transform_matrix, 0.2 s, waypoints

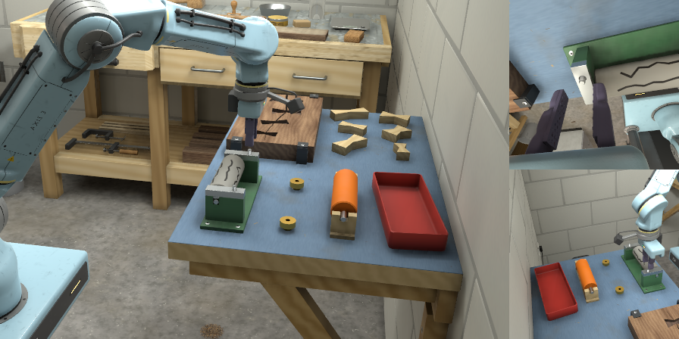R 514 276 108, -1 1 -100, 0 -100 -1, 31. Camera 683 -867 571, -12 90 -42, 99 15 3
matrix: 1.000 -0.004 -0.006 0.514 -0.004 -1.000 0.008 0.276 -0.007 -0.008 -1.000 0.108; gripper: 0.031

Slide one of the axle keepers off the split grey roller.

matrix: 1.000 -0.004 -0.007 0.514 -0.004 -1.000 0.008 0.277 -0.007 -0.008 -1.000 0.095
